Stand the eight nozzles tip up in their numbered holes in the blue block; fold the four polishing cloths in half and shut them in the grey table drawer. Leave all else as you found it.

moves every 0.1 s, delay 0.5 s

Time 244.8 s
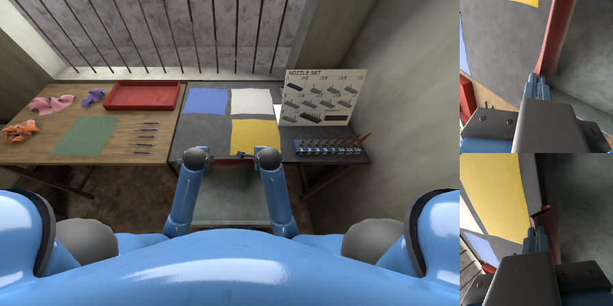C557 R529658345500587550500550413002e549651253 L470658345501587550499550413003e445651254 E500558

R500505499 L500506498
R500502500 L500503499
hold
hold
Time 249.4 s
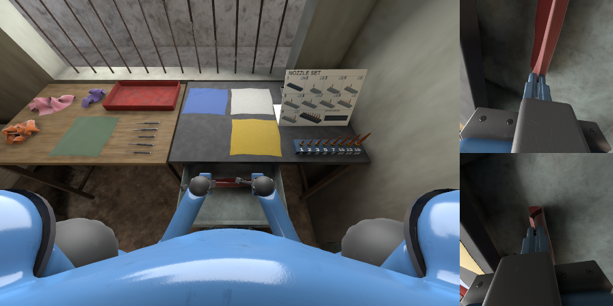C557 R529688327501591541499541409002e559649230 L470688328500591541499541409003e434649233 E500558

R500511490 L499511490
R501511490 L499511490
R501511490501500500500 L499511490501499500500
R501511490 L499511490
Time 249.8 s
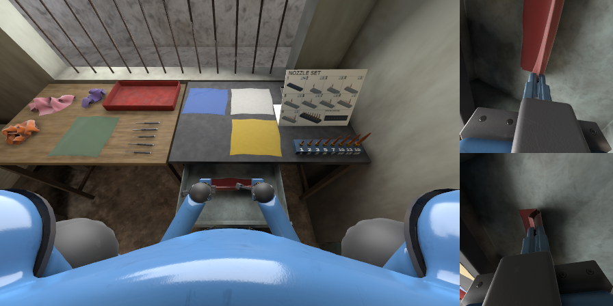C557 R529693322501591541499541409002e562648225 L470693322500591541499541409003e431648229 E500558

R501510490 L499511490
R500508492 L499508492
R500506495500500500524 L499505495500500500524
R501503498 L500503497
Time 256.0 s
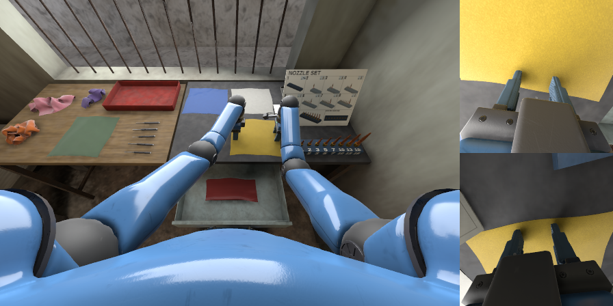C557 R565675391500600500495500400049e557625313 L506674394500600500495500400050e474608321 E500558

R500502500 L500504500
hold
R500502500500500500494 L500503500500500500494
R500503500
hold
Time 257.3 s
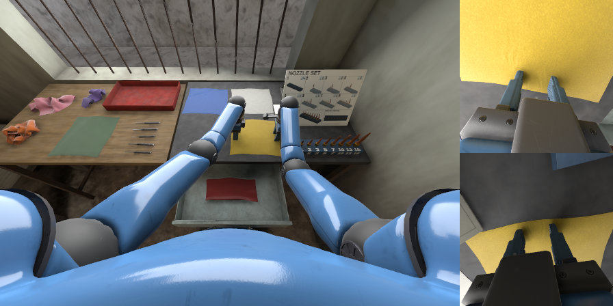C557 R565675392500600500495500400044e557626313 L506675394500600500495500400045e474608322 E500558

hold
hold
hold
R500503500499500500494 L500504501500500500493
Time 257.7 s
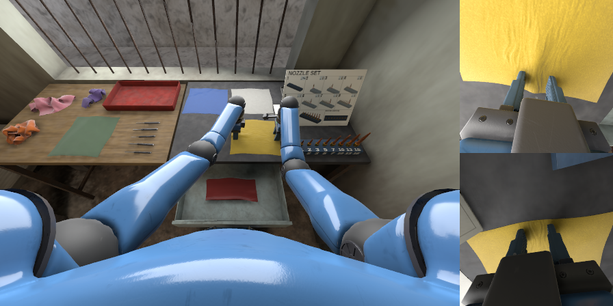C557 R565675392500600500495500400037e557626313 L506675394500600500495500400038e474608322 E500558

hold
R500504501
hold
R500503501500500500493 L500504500500500500493
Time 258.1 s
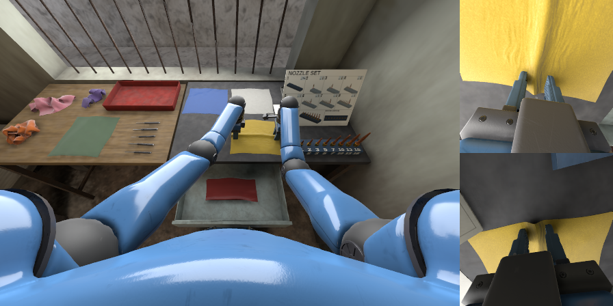C557 R565675392500600500495500400031e557626313 L506675394500600500495500400033e474608322 E500558

hold
R500504500
hold
R500504500500500501494 L500504500500500500493
hold
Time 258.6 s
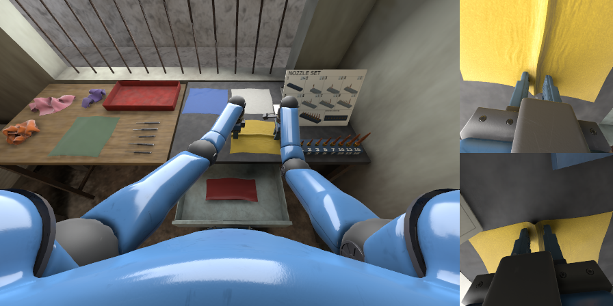C557 R565675392501600500495500400025e557625313 L506675394500600500495500400027e474608322 E500558

hold
hold
R500503500499500500495 L500505500500500500495
hold
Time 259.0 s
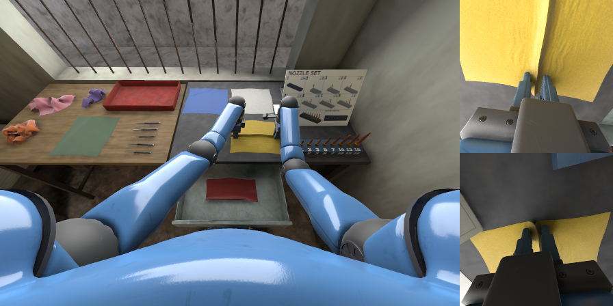C557 R565675392501600500495500400014e557625313 L506675394500600500496500400015e474608322 E500558

R500504501500500500497 L500504500
hold
L500504500499500500495
hold
L500505500
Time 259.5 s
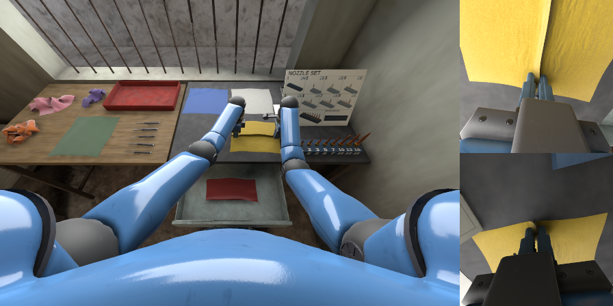C557 R565675392500600500495500400009e557625313 L506675394500600501496501400009e474608321 E500558

hold
hold
L500504500500500500490
hold
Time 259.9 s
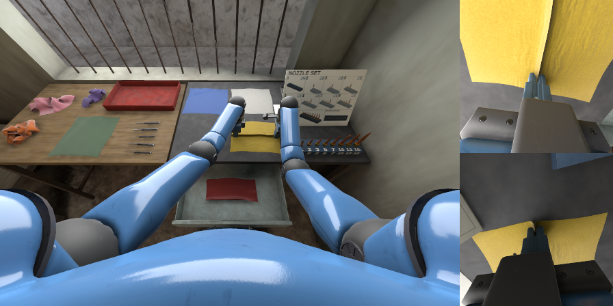C557 R565675392500600500495500400003e557625313 L506675394500600501496501400003e474608322 E500558

hold
L500505500
hold
hold
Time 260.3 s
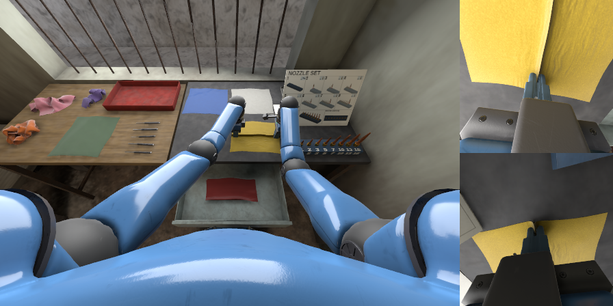C557 R565675392500600500495500400003e557625313 L506675394500600500496500400003e474608322 E500558

hold
hold
L500504500
hold
L500505500
hold
hold
hold
L500504500
hold
L500505500
hold
hold
hold
hold
L500504500
hold
L500505500
hold
hold
hold
L500504500
hold
L500505500
hold
hold
hold
hold
R500505501 L500504500
hold
R500504501 L500505500
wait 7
L500504500
hold
L500505500
hold
hold
hold
hold
hold
R500503501 L500504500
R501498501502500500500 L500499500502501500500
R501492500505500500500 L500493500504501500500
R500484499507500500500 L499484499507500500500
R500478497509500500500 L499477498509500500500
R500475496510500500500 L499475496510500500500
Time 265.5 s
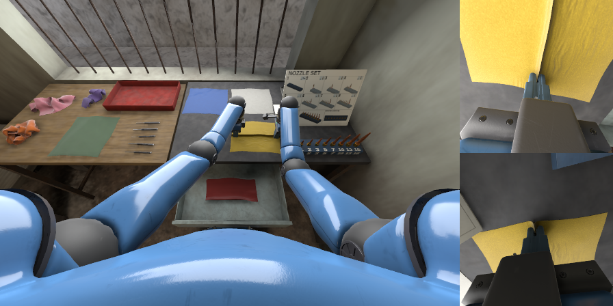C557 R565675392500600500495500400003e557625313 L506675394500600501496501400003e474608322 E500558

R500476496510500500500 L498476497509500500500
R499478497509500500500 L498478496509500500500
R498479496509500499500 L497479495509500500500
R497479494509500499500 L495480493509500500500
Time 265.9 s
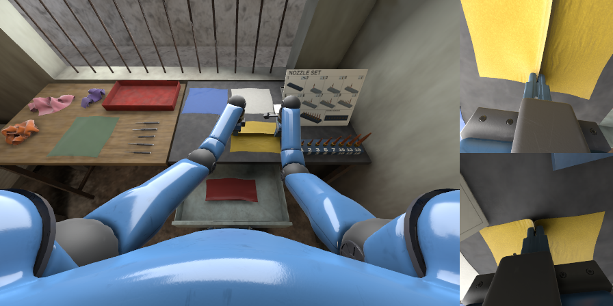C557 R565670391500600508495508400003e557628309 L506670393500600509495509400003e473614316 E500558

R496480492508500500500 L494479491509500500500
R495480491508499500500 L494479490508499500500
R494480490508499499500 L493481489508499500500
R493482489508500499500 L492483489508499500500
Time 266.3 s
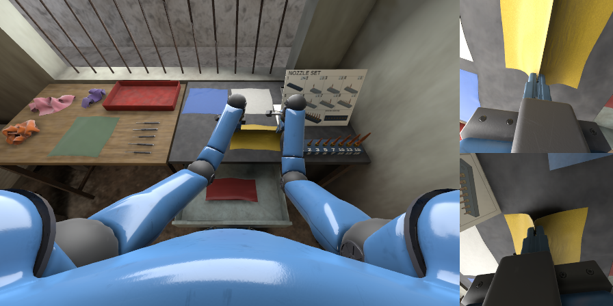C557 R564660390501597523496523403003e556633304 L505660392501597523495523403003e472623310 E500558

R493484489507500500500 L492484488507500500500
R492488487506500500500 L490487487506500500500
R490491486505500500500 L489491486505499500500
R488494485504500500500 L487494484504499500500
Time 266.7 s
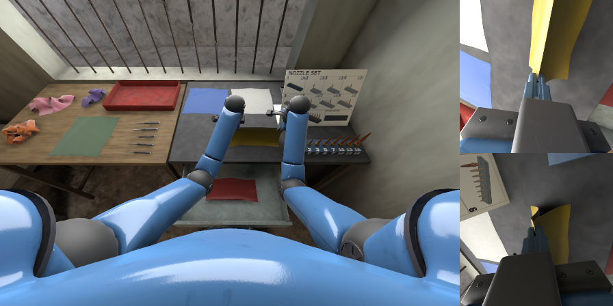C557 R563652387501594534496534406003e555637298 L504652389502594534496534406003e470629304 E500558

R487497484503500500500 L486497483503500501500
R486500483 L485500483502500501500
R486501483501500499500 L485501482501499500500
R485501483501499499500 L485501482501499500500
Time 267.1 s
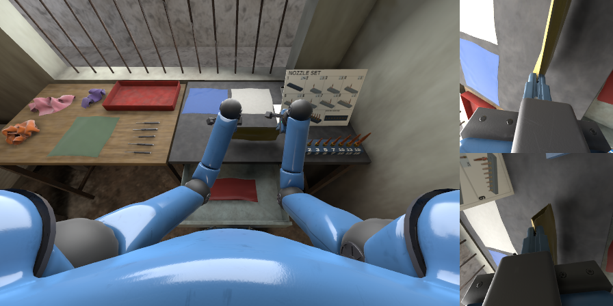C557 R558644381501589545497545411003e554641292 L499644382502589545496545411003e467634297 E500558

R485501483501499500500 L484501482502499500500
R485502482501500500500 L484501482
R485502482502500500500 L485501482501500501500
R485501482 L485501482501500501500
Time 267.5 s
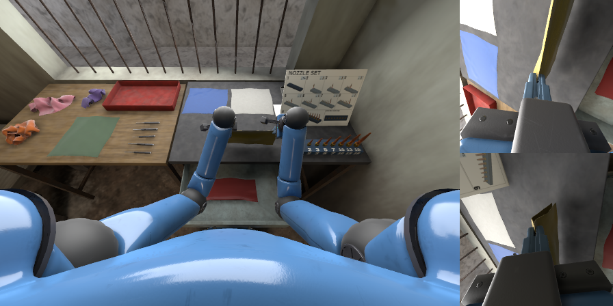C557 R552643374501587549497549413003e551644285 L493643375502587549497549413003e464639290 E500558

R486502483501500500500 L485500482502499500500
R485502483501500500500 L485500482502499500500
R485501483501500500500 L484501482
R485501482501500500500 L484501482501500500500
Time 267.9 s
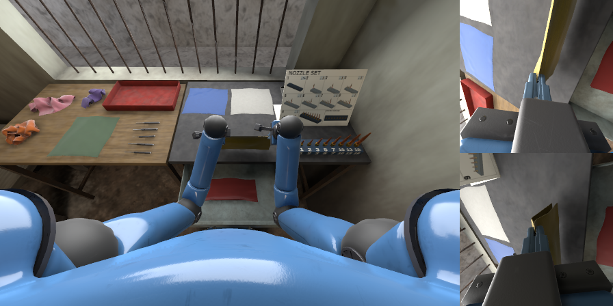C557 R545643366501586551498551414003e549647278 L486643367502586551498551414003e459644283 E500558

R485502482501499500500 L485501482502499500500
R486504484 L486502483
R488506485 L487504484
R490509486 L489508485
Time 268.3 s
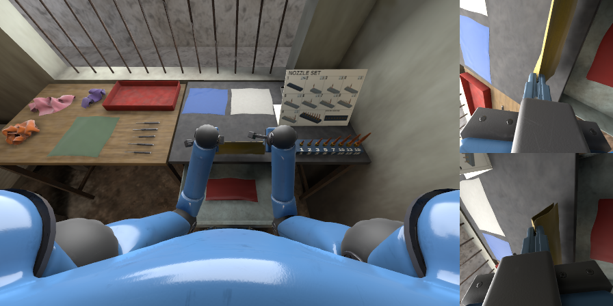C557 R539643358501585553498553415003e547649271 L480644359501585553498553415003e455647275 E500558

R492512488 L492511487
R495517490498500499500 L494515489498500501500
R498520491497500499500 L496519491497500501500
R500523492496500500500 L498522493497499500500
